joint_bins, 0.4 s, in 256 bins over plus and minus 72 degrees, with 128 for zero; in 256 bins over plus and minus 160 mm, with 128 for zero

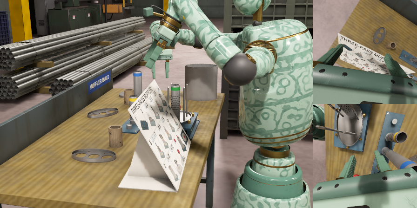R joints 99 27 -75 90 -124 119 -89, 524 -88 225, -8 18 -98, 92 39 0, 50. L joints 105 83 -52 118 -146 136 -4, 443 448 388, 50 16 -85, 30 -95 0, 110. Torso joints 249. Base. Camera 131 1660 602, 22 -94 -28, -97 -23 -1

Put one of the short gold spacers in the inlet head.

100 138 149 124 119 105 167 116 127 128 128 128 128 127 129 255 129 128 128 128
